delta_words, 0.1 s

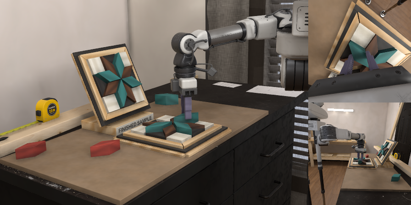R 90 379 1303, 1 100 0, 15 0 -99, 37. Base. Camera 460, -1 25 97, 100 4 0

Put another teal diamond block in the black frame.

R down 7 close 8
